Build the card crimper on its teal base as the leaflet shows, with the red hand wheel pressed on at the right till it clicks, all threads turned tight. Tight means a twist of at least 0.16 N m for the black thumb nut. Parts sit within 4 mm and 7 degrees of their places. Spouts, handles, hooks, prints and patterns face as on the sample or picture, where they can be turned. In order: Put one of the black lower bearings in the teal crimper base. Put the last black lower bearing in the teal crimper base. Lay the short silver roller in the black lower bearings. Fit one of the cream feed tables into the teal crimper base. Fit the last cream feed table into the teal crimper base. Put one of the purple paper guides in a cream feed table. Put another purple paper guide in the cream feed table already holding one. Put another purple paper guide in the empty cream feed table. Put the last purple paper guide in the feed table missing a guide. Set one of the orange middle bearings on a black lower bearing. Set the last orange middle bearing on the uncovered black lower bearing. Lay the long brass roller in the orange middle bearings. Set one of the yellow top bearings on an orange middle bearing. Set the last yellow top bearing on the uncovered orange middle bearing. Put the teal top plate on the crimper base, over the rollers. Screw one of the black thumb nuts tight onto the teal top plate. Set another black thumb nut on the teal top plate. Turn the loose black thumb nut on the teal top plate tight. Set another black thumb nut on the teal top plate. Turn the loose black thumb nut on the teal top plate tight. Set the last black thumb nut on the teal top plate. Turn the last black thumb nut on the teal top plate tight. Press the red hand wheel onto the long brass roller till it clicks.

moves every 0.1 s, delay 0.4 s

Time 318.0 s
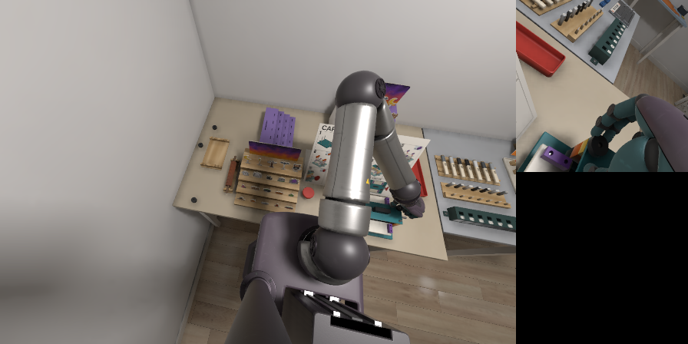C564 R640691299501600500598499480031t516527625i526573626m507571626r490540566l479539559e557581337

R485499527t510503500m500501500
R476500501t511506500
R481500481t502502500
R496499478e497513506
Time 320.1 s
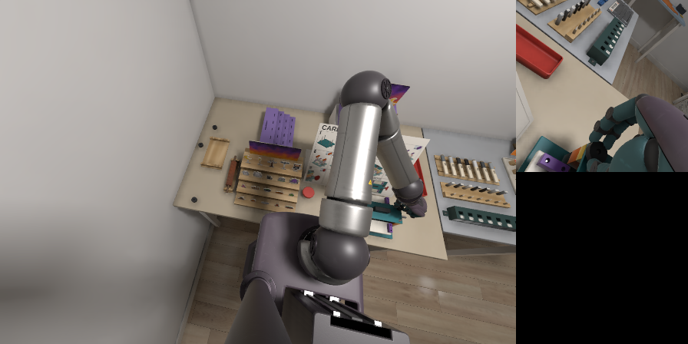C564 R643691302500600500598500480016t514533624i525563625m506565624r491540560l479540554e559580337

R501500497500524500500
R501499497500533500500
R501499497500537500500t507529487r500501499e550453453
R501498497500539500500
R500499497500540500500
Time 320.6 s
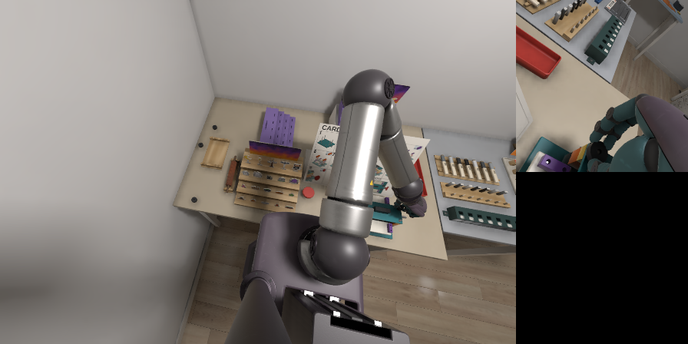C564 R643691302500600500597500474016t513533624i525563625m505565624r490541557l478541552e560579336

R499499497500541501500t513530487m500490496r500501499l500500499e538489471
R499499496500539501500e538495473
R498499496500533501500t515531486m500488495e533498476
R497499495500526501500t511530487i497487495m500486495e526500481
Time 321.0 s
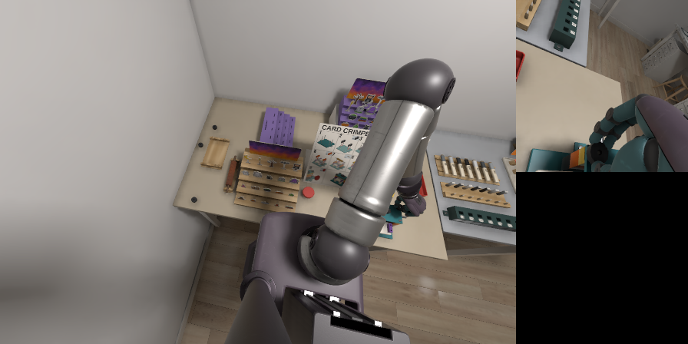C564 R643691302501600501581499441015t508533623i525561625m505565624r490542556l478542551e573564324

R497499495499520501500e519501486
R496499495499517501500e516502489
R496499495499515501500t513530487m498485494e515502490
R496499495500515501500e514502490
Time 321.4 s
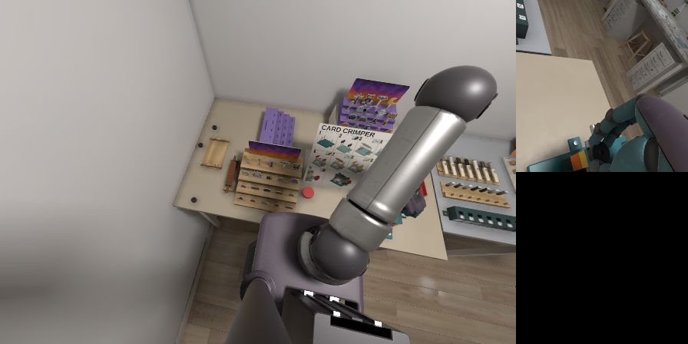C564 R643691303501600501553500415015t511534623i524559625m506567624r490543556l478542551e583562315

R499499499500498500500e498501502
Re494500504
Rt515530487
hold
